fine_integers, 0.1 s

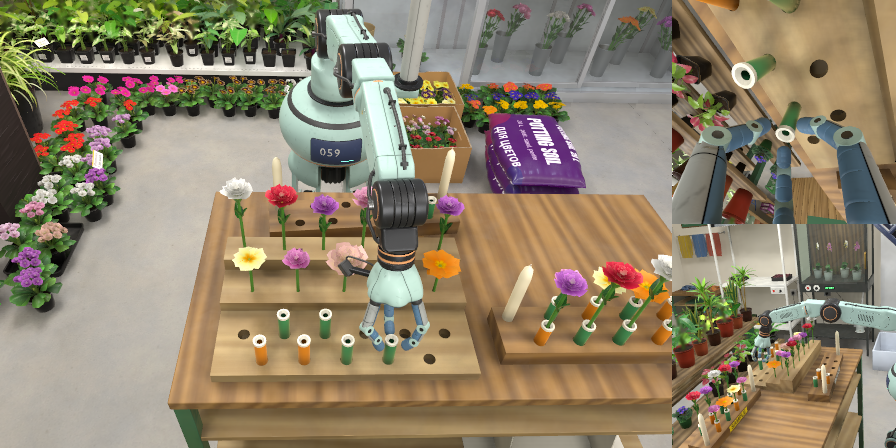R 772 74 90, 31 3 -95, -48 87 -13, 35, tips 0 -26 147, 22 12 147, -22 13 147. Base. Camera 1262 -60 820, -73 4 -69, 3 100 3
77207,7412,9037,-7388,27323,-760,3499,0,-2566,14686,2223,1241,14685,-2202,1259,14661,0,0,0

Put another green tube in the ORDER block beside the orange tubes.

77209,7411,7538,-7363,27324,-749,3000,0,-2066,14686,1823,1041,14685,-1802,1059,14661,6,2,-1
